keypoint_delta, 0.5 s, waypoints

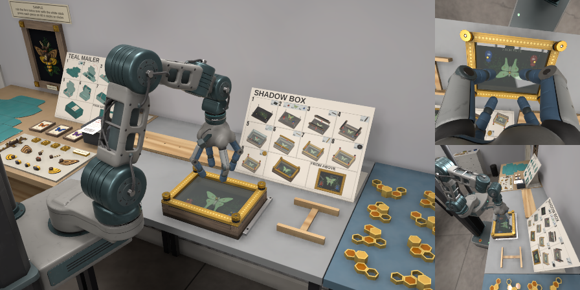R -29 702 1122, -1 100 -1, -37 0 93, 70, tips 0 -44 157, 45 0 157, 0 45 158, -45 0 157. Base. Camera 846, -2 48 88, 100 4 0

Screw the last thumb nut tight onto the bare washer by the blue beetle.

R491506503497501497511499511t500499500i500500500m500500500r500500500 B500500500
